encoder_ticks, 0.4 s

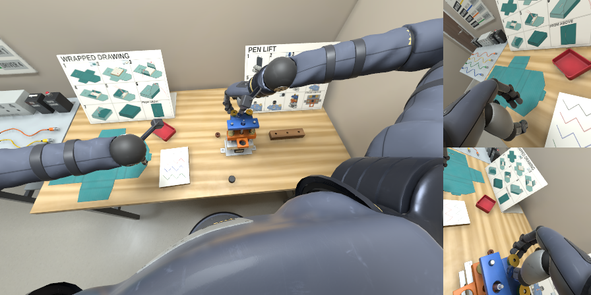R joints 118 65 -132 130 -123 41 -127, 460 -207 211, 2 1 -100, 89 46 2, 20, tips 15 27 125, 24 62 126, 7 62 126, -10 40 66, -21 39 60. L joints 82 37 -107 127 43 -100 130, 440 160 132, 0 0 -100, -80 -60 0, 30, tips 15 -24 124, 24 -70 125, 6 -69 125, -10 -40 67, -21 -39 60. Torso joints 749. Base. Head -21 61. Camera 112 -24 642, 46 -18 -87, -36 -93 0
3390,2785,547,3529,648,2519,600,20,15,27,125,24,62,126,7,62,126,-10,40,66,-21,39,60,2980,2474,831,3488,2537,905,3527,30,15,-24,124,24,-70,125,6,-69,125,-10,-40,67,-21,-39,60,749,0,0,2048,1806,2738

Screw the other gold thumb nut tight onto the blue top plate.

3370,2786,572,3539,621,2554,653,2,16,47,120,22,52,123,6,55,122,-10,40,61,-20,40,56,2981,2474,832,3488,2538,905,3526,31,15,-24,124,24,-70,125,5,-69,125,-10,-40,67,-21,-39,60,748,0,0,2048,1807,2737
